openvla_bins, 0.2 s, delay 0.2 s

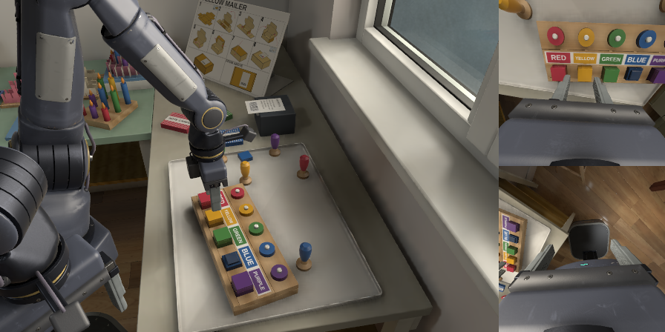R -204 200 452, 2 77 63, -64 50 -59, 110. L -79 69 847, 2 78 63, 30 60 -74, 44. Base. Camera 688, -2 -77 -63

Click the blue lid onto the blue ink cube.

128 128 128 128 128 128 255 133 114 143 128 150 146 102 128 128 128
